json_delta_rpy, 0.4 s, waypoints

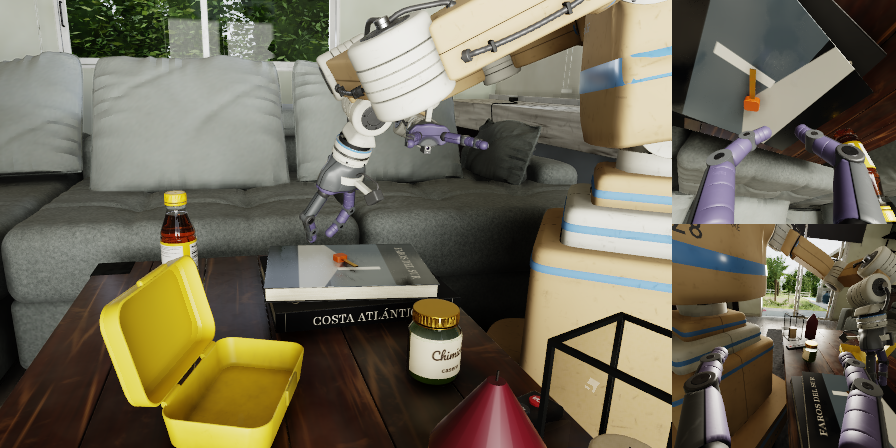R 353 -82 603, -55 83 -7, 83 55 3, 126, tips 0 -74 146, 0 74 147. L 504 156 468, 39 -14 -91, 34 94 0, 27, tips 0 21 146, 0 -22 147. Camera 120 934 721, 40 -88 -26, -91 -42 1

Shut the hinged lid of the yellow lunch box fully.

{"right": {"position": {"x": 0.0, "y": 0.2, "z": -0.4}, "rotation": {"roll": -0.2, "pitch": 0.1, "yaw": 0.0}}, "left": {"position": {"x": 29.7, "y": 78.6, "z": 53.2}, "rotation": {"roll": -0.2, "pitch": 0.2, "yaw": 9.1}, "grip": 0.10, "thumb": {"thumb_x": 0.0, "thumb_y": -8.4, "thumb_z": 0.0}, "index": {"index_x": 0.0, "index_y": 7.8, "index_z": 0.1}}}
